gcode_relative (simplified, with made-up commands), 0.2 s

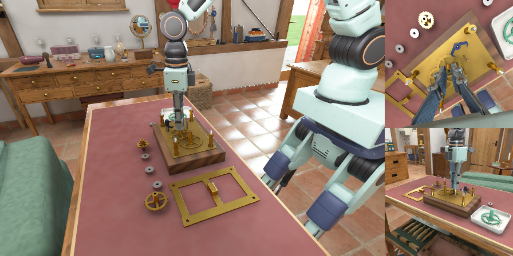R 519 -145 110, 0 0 -100, -40 -91 0, 12. Base. Camera 673 398 428, -29 -81 -52, -94 35 -1

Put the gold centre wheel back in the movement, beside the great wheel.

G91 G1 X0.0 Y0.0 Z0.0 A0.0 B0.0 C0.0 S26.3
